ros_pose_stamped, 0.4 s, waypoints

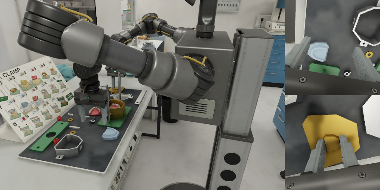R 550 -294 862, 0 14 -99, 100 0 0, 26. L 412 236 964, 0 0 -100, 100 6 0, 76. Base. Camera 46 827 1386, 26 -87 -43, -96 -28 0
right_pose: {position: {x: 0.5504, y: -0.2941, z: 0.8620}, orientation: {x: -0.706, y: -0.705, z: -0.048, w: 0.049}}
right_gripper: {position: 0.0262}
left_pose: {position: {x: 0.4118, y: 0.2359, z: 0.9641}, orientation: {x: -0.686, y: -0.727, z: 0.001, w: 0.001}}
left_gripper: {position: 0.0763}
base: {forward: 0.0000, left: 0.0000, turn_left: 0.000}

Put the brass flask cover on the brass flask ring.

right_pose: {position: {x: 0.5338, y: -0.2493, z: 0.9438}, orientation: {x: -0.850, y: -0.522, z: -0.058, w: 0.037}}
right_gripper: {position: 0.0003}
left_pose: {position: {x: 0.4111, y: 0.2364, z: 0.9644}, orientation: {x: -0.687, y: -0.726, z: 0.000, w: 0.001}}
